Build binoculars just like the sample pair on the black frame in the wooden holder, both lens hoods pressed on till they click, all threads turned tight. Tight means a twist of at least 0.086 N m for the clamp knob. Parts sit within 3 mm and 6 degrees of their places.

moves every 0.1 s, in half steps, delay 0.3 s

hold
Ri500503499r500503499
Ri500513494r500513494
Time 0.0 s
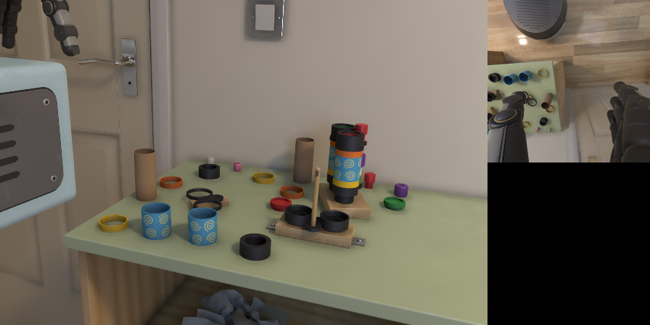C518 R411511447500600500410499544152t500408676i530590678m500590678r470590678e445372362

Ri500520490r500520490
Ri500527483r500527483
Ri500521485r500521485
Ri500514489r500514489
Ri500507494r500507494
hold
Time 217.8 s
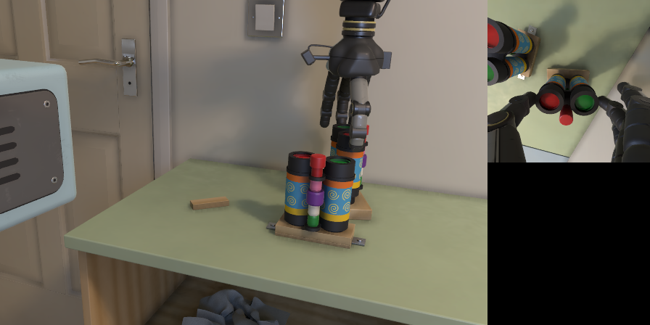C518 R553550471500600501500499600113t500428676i530596676m500565678r470594676e507418386

Rt500497499i500517490m500506500r500520489
Ri500515490r500518488
Ri500512491r500513490
Rt500500499i500510492r500509493
Rt500501500i500507494r500506495
hold
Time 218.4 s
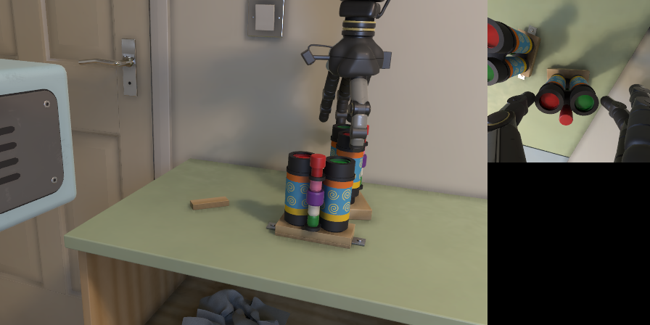C518 R553550471500600501500499600123t500425676i530614666m500571678r470615665e506419386

R500498500
R500490500r500501499
R500478500
R500464500
R500452498
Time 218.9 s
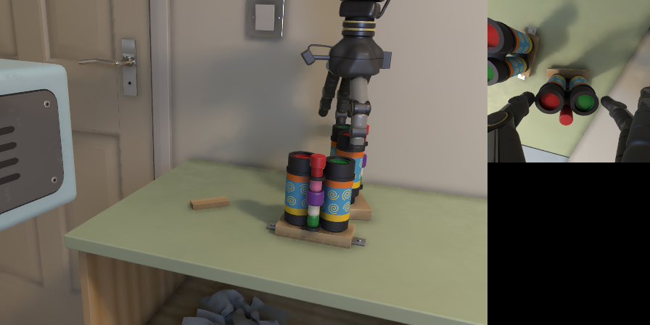C518 R553550471500600501500499600124t500425676i530624658m500572678r470624658e506419386

R498440494
R494432490
R489432482
R489434478
R489444476
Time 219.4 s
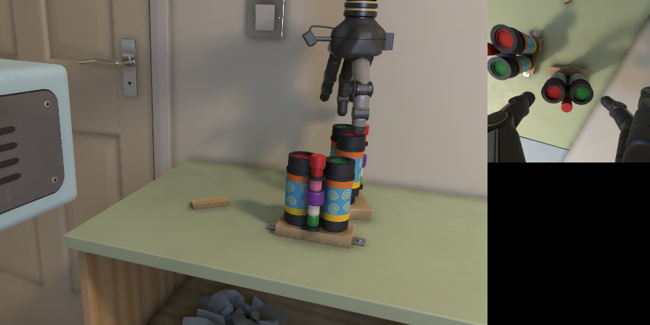C518 R553540470500600501500499600124t500425676i530624657m500572678r470625657e505413383

R489456478
R492472484
R496482490
hold
R500498498
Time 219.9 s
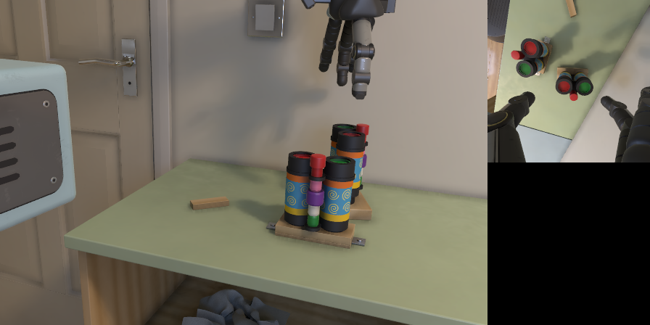C518 R550525465500600501500499600124t500425676i530624657m500572678r470625657e500402376

hold
hold
R500498500
hold
hold
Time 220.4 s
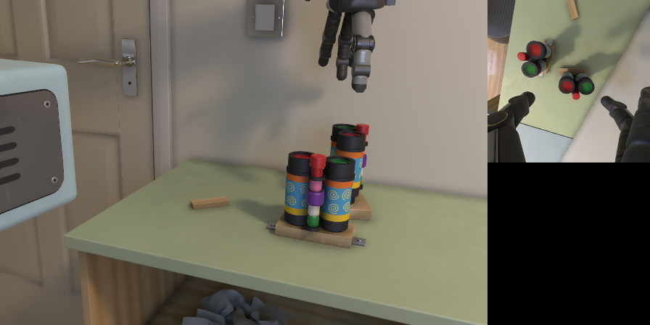C518 R550522464500600501500499600124t500425676i530624657m500572678r470625657e500400374

hold
hold
hold
hold
hold
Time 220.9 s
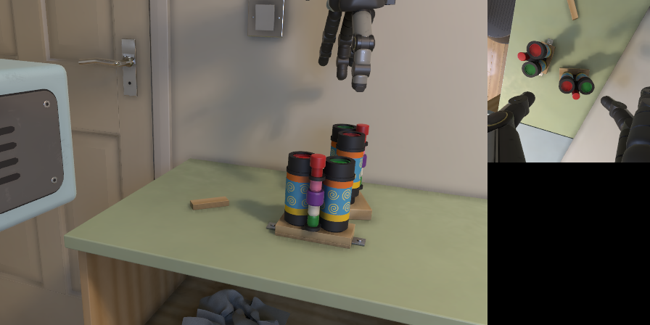C518 R550522464500600501500499600124t500425676i530624657m500572678r470625657e500400374

done
